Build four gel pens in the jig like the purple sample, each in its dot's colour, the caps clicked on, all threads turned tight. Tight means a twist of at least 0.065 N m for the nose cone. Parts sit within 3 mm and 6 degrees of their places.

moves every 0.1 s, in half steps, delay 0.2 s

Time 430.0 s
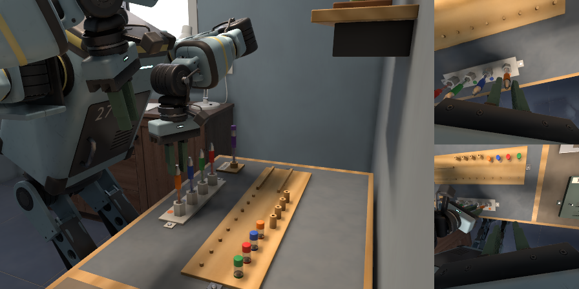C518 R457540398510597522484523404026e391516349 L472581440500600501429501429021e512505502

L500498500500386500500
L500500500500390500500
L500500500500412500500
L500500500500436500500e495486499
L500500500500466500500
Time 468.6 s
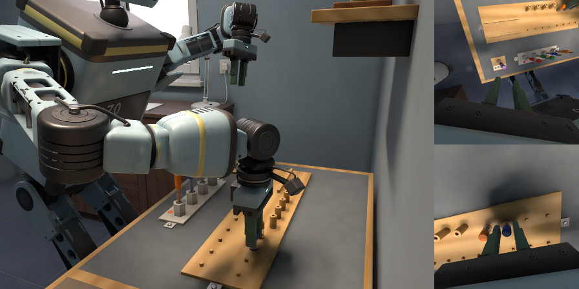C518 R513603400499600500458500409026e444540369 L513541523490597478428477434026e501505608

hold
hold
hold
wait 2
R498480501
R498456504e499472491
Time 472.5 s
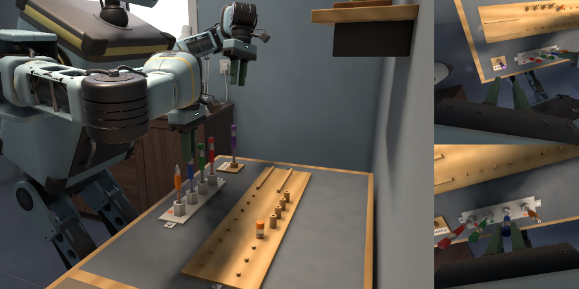C518 R478577453500600499459499409017e458529380 L512541523490597478428477434026e501505608

R497522499
R497516499
hold
hold
R502508499
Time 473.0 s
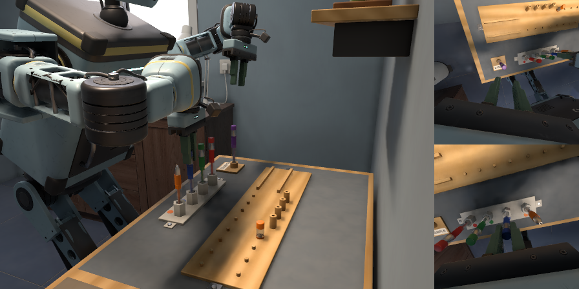C518 R478579453500600499459500409017e458530380 L512541523490597478428477434026e501505608

R503502501499500503510
R503500501498500501509
R500500500500500500500
R500500500
hold
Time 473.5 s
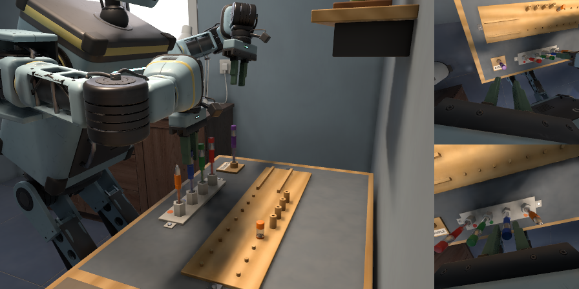C518 R479579453499600499459499409026e458530380 L513541523490597478428477434026e501505608

hold
R500480500
R500462500
R498456501
R500462500e504470502
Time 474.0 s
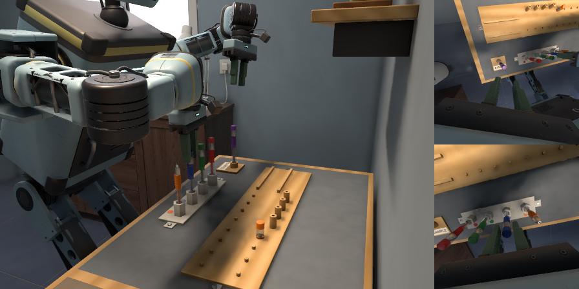C518 R479576453499600499459499409026e458529380 L513541523490597478428477434026e501505608

R500478500
hold
R500500500
R500500500500500500474
hold
hold
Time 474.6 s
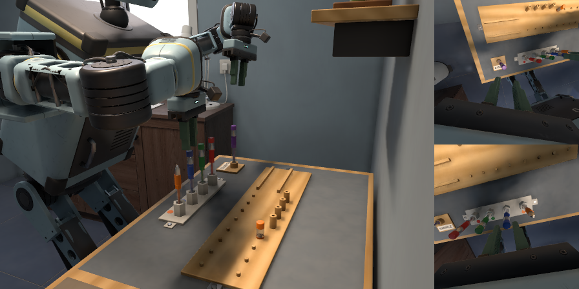C518 R478569453499600499459499409026e459524380 L513541523490597478428477434026e501505608

hold
hold
hold
R500508500
R500514500
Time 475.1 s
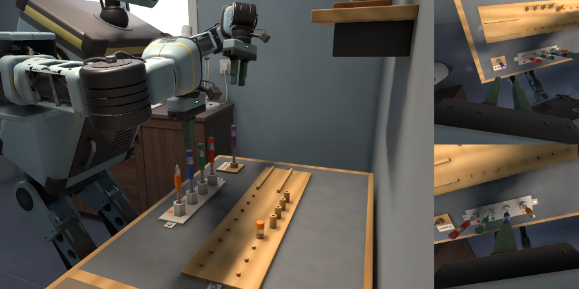C518 R478569453499600499459499409000e459524380 L513541523490597478428477434026e501505608

R500514500
R500512500
R499514498
R499518498
R497522499
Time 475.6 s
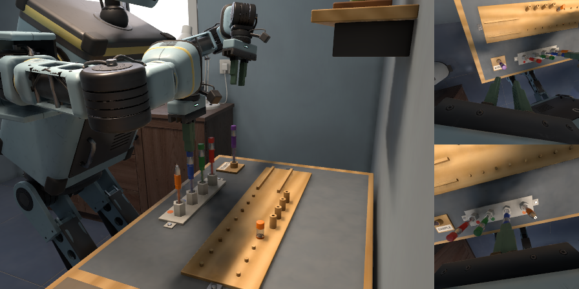C518 R478571453500600499459499409000e458525380 L512541523490597478428477434026e501505608

R496526498
R498528497
R498532497
hold
hold
R498520497
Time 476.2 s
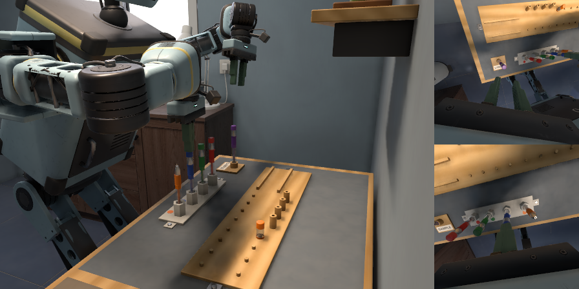C518 R478571453501600500459500409000e458525380 L512541523490597478428477434026e501505608

R499508498
R502498499
R503488501
R501486502
hold
hold
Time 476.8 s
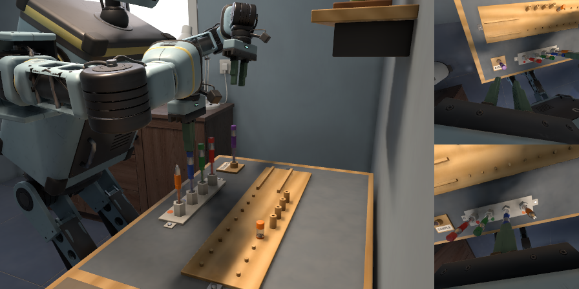C518 R478570453499600499459499409000e458525380 L513541523490597478428477434026e501505608

hold
R502484496
R510468489
R530470468
R549480446500500500526
